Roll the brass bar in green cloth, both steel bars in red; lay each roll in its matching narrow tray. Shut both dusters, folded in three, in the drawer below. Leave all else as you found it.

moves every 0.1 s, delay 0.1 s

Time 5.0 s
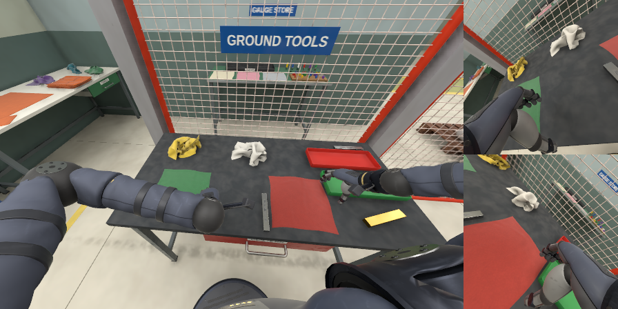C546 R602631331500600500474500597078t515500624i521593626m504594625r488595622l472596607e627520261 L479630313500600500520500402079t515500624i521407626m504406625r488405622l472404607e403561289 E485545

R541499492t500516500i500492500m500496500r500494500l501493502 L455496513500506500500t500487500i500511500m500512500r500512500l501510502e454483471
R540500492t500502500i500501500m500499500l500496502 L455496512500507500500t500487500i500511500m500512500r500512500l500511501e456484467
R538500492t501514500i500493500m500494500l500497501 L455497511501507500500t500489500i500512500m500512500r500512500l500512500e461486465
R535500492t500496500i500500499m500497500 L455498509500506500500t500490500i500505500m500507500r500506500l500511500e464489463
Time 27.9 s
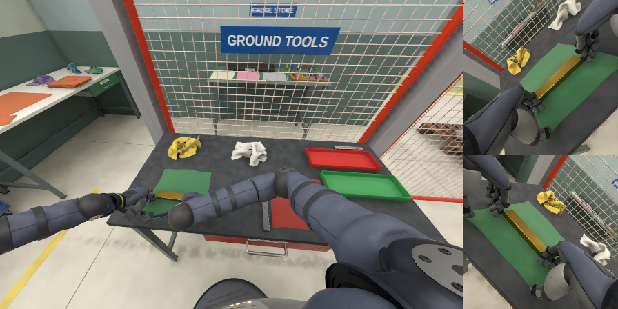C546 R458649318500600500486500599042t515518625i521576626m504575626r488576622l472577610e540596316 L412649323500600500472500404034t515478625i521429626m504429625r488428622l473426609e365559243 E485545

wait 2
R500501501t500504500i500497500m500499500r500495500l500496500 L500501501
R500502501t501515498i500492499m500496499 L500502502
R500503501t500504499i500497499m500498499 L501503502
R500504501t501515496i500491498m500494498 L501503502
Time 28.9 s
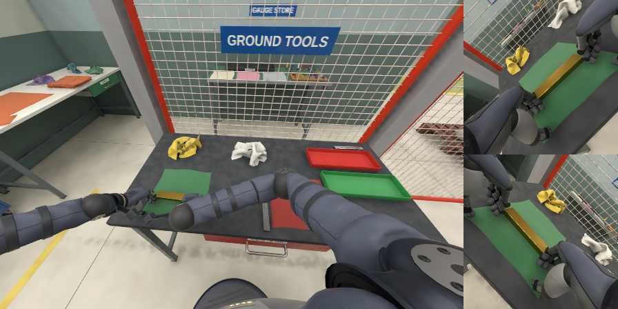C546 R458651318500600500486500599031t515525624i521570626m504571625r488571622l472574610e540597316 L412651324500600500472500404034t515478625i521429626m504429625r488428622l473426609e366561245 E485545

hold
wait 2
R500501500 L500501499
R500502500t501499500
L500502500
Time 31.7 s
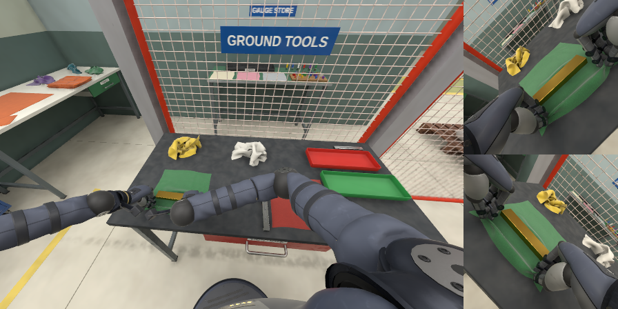C546 R458651322499600500486500599000t514538625i520550626m504549626r488547622l472549610e540596316 L413651327500600501472500404000t515459625i523448626m503450626r488453622l473451609e367561248 E485545

Lt505463480
Lt505463481i496523489
Rt505536481 Li496524489m503509495
R501500501499500499500 L500499500499500500500
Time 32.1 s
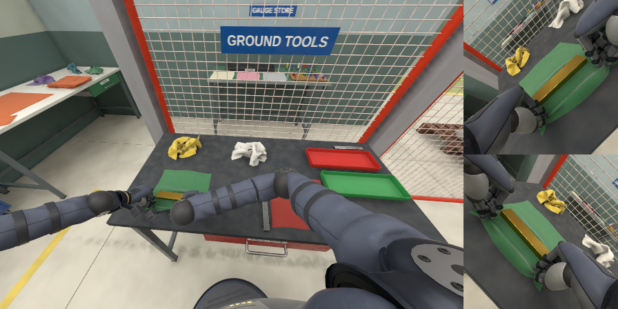C546 R458651322500600500486500599000t515539625i522551626m504549626r488547622l472549610e540596316 L413651327500600501472500404000t515457625i522447626m503452625r488454622l473451609e367561248 E485545

R501496501498500499500 L499496501498500500500t505463481
R500492502497500500500m501489494 L500492503497500501500
R500490503496500500500 L500489504496500502500e503484511
R501489505495500499500e502491506 L501489505495500502500m500511494e505484513
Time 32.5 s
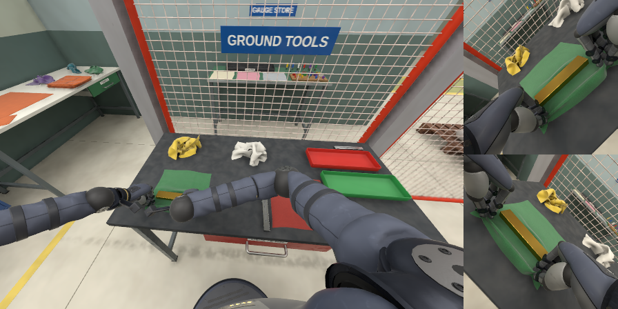C546 R458649322500600496486504599000t515540625i522551626m503548625r488547622l472549610e541595317 L413649327499600497472497404000t515457625i522447627m505451626r488454622l473451609e367559249 E485545

R501490507494500499500 L501490507494500502500
R500491509493500499500 L501492509493500502500
R501493510493500499500 L500492511493500502500
R501494512493500499500 L501494512493500502500e508496515
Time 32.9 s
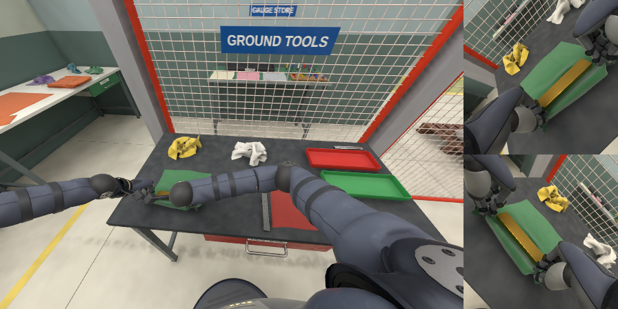C546 R458645325502599485486515598000t515540624i522551626m502547625r488547622l472549610e541591319 L413645331496599486473485405000t516457625i522446627m507450626r488454622l473451609e370552257 E485545

R501497512493500499500 L502497512493500502500e509501516
R501500512493500499500 L501500512493500502500e510504516
R501501513493500499500 L501501513494500502500e511501517
R501502513493500499500 L501502512494500502500
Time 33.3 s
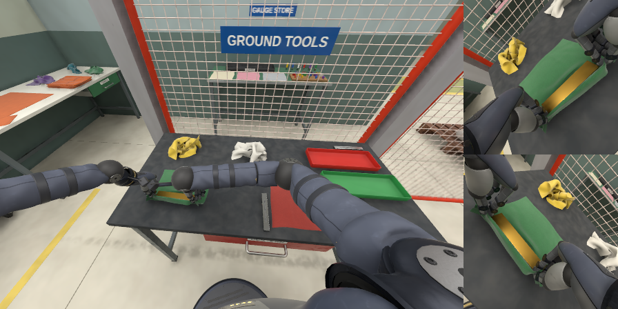C546 R459645331504597475487526596000t515540624i523551626m502547625r488547622l472549610e542590320 L413645336493597476473475407000t516457625i523446627m507450626r488454622l473451609e375553264 E485545

R501503512494500500500 L501503512494500502500
R501504510495500500500 L502504510495500502500
R501505507496500500500 L502504507496500501500
R500503504 L501503504
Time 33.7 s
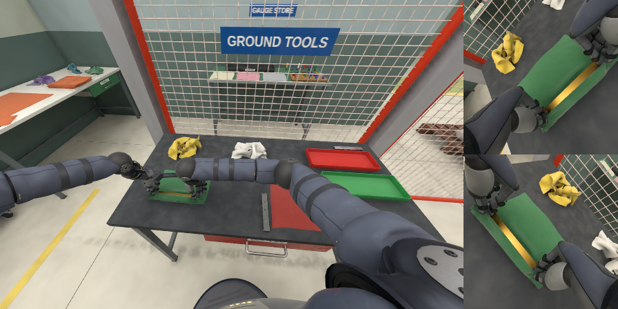C546 R459647335504594467487534593000t515540624i523551626m502547625r488547622l472549610e541590320 L414646340491594468474467409000t516457625i523446627m507450626r488454622l473451609e380555271 E485545

R500501501
R500500500500500499500
hold
R500500500500500500500
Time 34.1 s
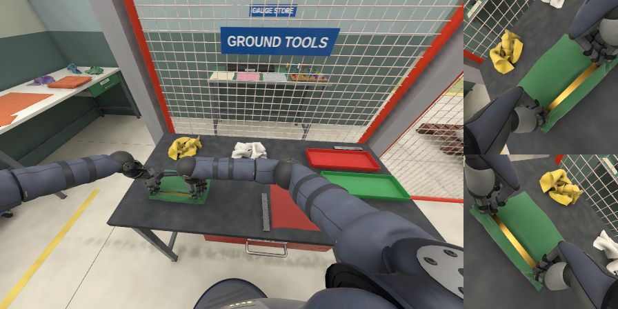C546 R459647335505594466487534593000t515540624i523551626m502547625r488547622l472549610e541590320 L414647340491594468474466410000t516457625i523446627m507450626r488454622l473451609e380555271 E485545

hold
Rt504533483i496479490r500501500l500501500 L500500501t503466482i496524489m498511494r500499500l499499500
R501499502t502520490i498491495m501500498r500503499l498507501 L500500502t501480490i498510496m497502496r499492500l499494501
R501499505501500500500t500497498i499507499m501514500r498519502l498514501 L500499504t499504498i498494500m497490499r499485501l498486501
R500499506t500484500i500517500m500519501r499519501l499522500 L501499505501500500500t498519500i498491499m497482501r500483500l500479500
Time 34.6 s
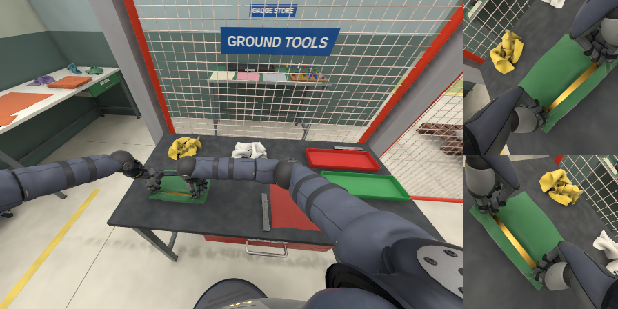C546 R459647336505594466487534593000t515541624i522552626m503548625r488548621l472552610e541590320 L414647341491594468474466409000t517456625i523445627m506448626r487450622l472448610e380555272 E485545

R500500505t500481501i499517500m500521501r500517500l501515499 L501500505t499522500i498485498m499486499r500483500l501486500
R500499504i499514500m501513501 L500499505m499488500r501489499l501493499
R500499504501500500500t500494501i499505500m501506500r501505499l501503499 L500499504t500507500i500492499m499495499l501496499
R500499505t500499500m501501500 L501499504501500500500t500501500i500499500m500498500
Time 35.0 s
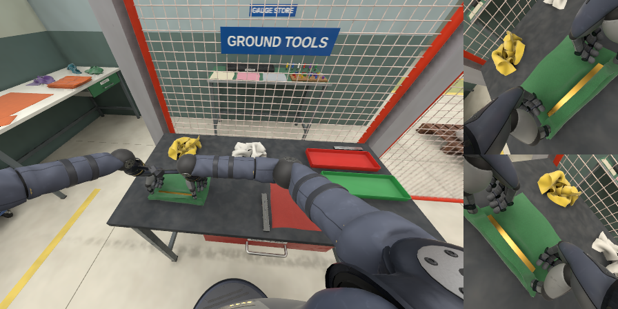C546 R459646338505594467487533593031t515524624i521570625m503570625r487568622l472570609e541589320 L414646343491595469474467409031t515477624i521430625m504432625r487431622l472432610e381555272 E485545

R500499505501500500500t500501500i500499500 L501499504t500499500
R501499504 L500499505501500500500
R501499504501500501500 L500500505
R500499505 L501499505501500500500
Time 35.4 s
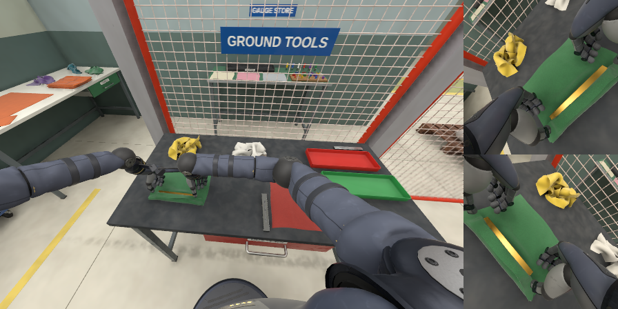C546 R459646340504595469487532594031t515524624i521569625m504570625r488570621l472571609e541589320 L414646346491595470474469409030t515476624i521431625m504431625r488430621l473428609e382556274 E485545

R500499504501500500500 L501499504
hold
hold
R501494505503500500500 L501494504503500499500
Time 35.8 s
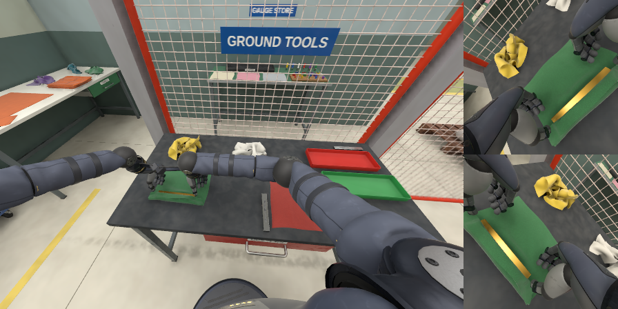C546 R459646342504595469487531594030t515524624i521569625m504570625r488570621l472571609e541588321 L414646347491595470474469409030t515476624i521431625m504431625r488430621l473428609e383556274 E485545

R502489510506500501500 L501489510506500498500
R502490514508500501500 L501489515508500498500
R503493517508500501500 L502492517508500497500
R503497520508500501500 L503498520508500497500
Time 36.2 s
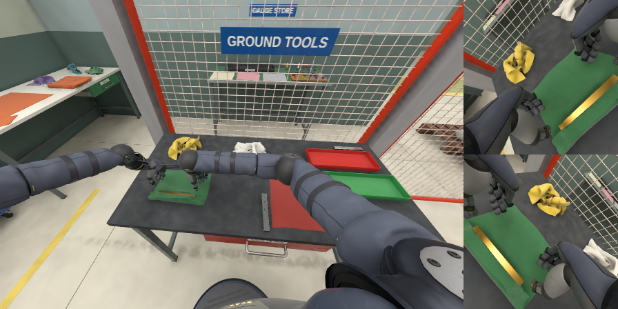C546 R460642347503598478486522597030t515524624i521569625m504570625r488570621l472571609e542587322 L415642352494598479473479406030t515476624i521431625m504431625r488430621l473428609e382556273 E485545

R503502522509500501500e504497503 L502502522508500498500e506505506
R503505523509500502500e503498503 L502505522508500498500e507507507
R503506522508500502500 L501506521508500498500e506511505
R503509518507500501500 L502510519507500498500e508513506
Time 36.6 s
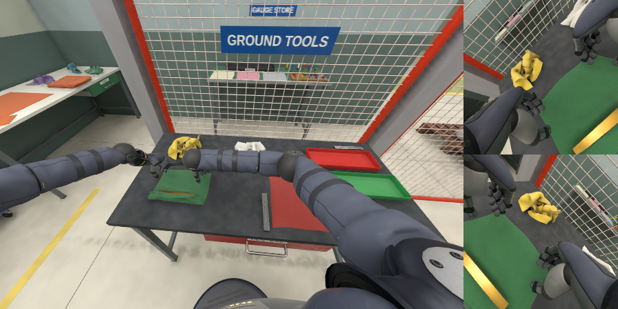C546 R461643358501600493486507599030t515524624i521569625m504570625r488570621l472571609e544585323 L416643363498600493472492404030t515476624i521431625m504431625r488430621l473428609e385559276 E485545

R503513514506500500500 L501513516506500498500
R503514510504500501500 L501513512505500499500
R502512507503500501500 L500512507504500499500
R502507504 L500507503
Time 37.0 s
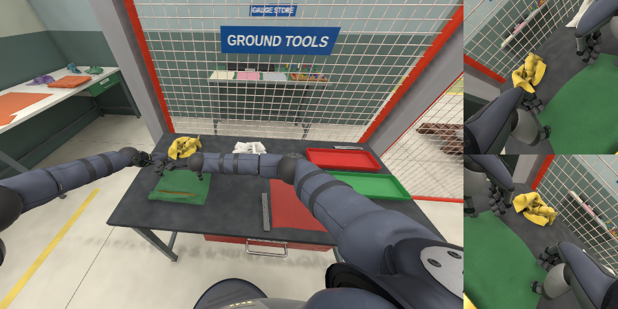C546 R462648363500600499486501599030t515524624i521569625m504570625r488570621l472571609e544587322 L416648369500600499472499404030t515476624i521431625m504431625r488430621l473428609e388564278 E485545

L500502501
hold
hold
R500502500 L501502500
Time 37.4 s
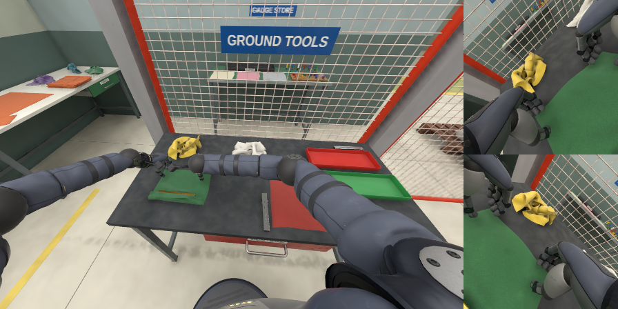C546 R462649364500600500486500599030t515524624i521569625m504570625r488570621l472571609e544588322 L416649370500600500472500404030t515476624i521431625m504431625r488430621l473428609e388566278 E485545

R500505500 L500505500
R500506499 L500506500
R500506499 L500506500
hold
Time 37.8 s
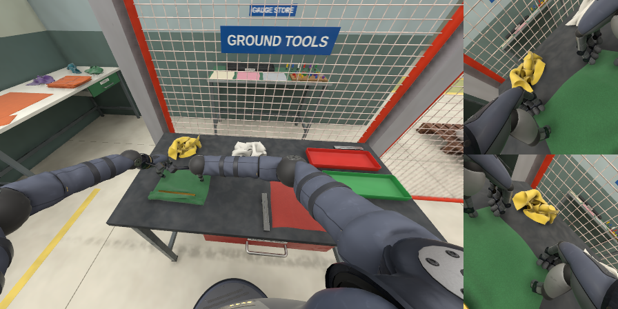C546 R462651364500600500486500599030t515524624i521569625m504570625r488570621l472571609e544589321 L417651370500600500472500404030t515476624i521431625m504431625r488430621l473428609e389567278 E485545

R500501500 L500501499
hold
hold
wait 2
R500501498t500503500i500498500m500497500r500498500l501497500 L499501498t500498500i500502500m500502500r500502500l500502500
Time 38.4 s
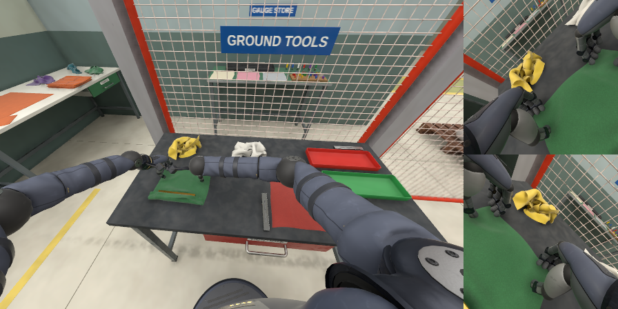C546 R462651364500600500486500599030t515524624i521569625m504570625r488570621l472571609e544589321 L416651370500600501472501404030t515476624i521431625m504431625r488430621l473428609e389567279 E485545

R501501497t500505500i500495500m500495500r500495500l501495500 L498501497t500496500i500504500m500504500r500505500l500505500
R501501496l500495500 L498501496
R501501496t500504500i500495500m500495500r500495500l500495500 L499501496t500496500i500505500m500504500r500505500l500505500
R501501497t500504500i500495500m500495500r500495500l500495500 L499501497t499497500i500505500m500504500r500505500l500505500
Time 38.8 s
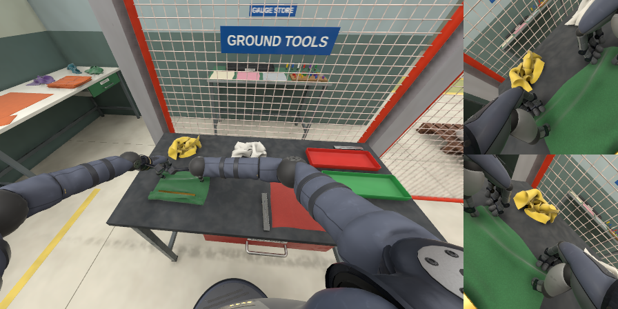C546 R462651362500600500486500599020t515529624i521565625m504565625r488565621l472566609e545589321 L416651368500600501472501404022t515472624i521435625m504435625r488435621l472433609e387567277 E485545

R501501498i500495500m500495500r500495500l500495500 L499501498t500497500i500505500m500504500r500505500l500505500
R501501498t500504500i500494500m500495500r500495500l500495500 L499501498t500497500i500505500m500504500r500505500l500505500
Rt500504500i500494500m500495500r500495500l500495500 L499501498t500497500i500505500m500504500r500505500l500504500
R500501498t499504500i500494500m500495500r500495500l500495500 L499501498t500497500i500506500m500504500r500505500l500504500
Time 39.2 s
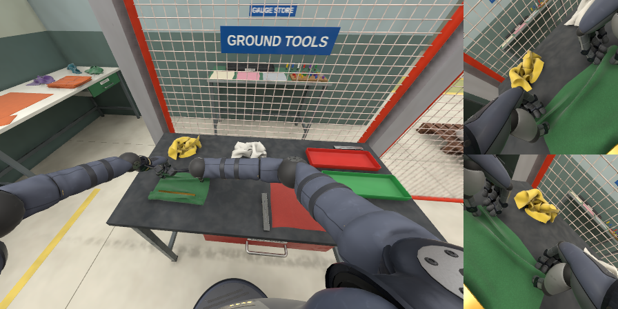C546 R462651362500600500486500599010t516534624i521559626m504559625r488559622l472560609e545589321 L416651367500600501472501404013t515468624i521440626m504440625r488441622l472439609e387567277 E485545

Rt499504500i500493499m500495500r500495500l500495500 Lt500496500i500506499m500504500r500505500l500505500
R501502499t500504500i499493499m500495500r500495500l500495500 L499501499i500506499m500504500r500505500l500505500
Rt500505500i499493499m500495500r500495500l500495500 Lt500496500i500506500m500504500r500505500l500505500
Rt500505500m500495500r500495500l500495500 Lt499496500m500504500r500505500l500505500
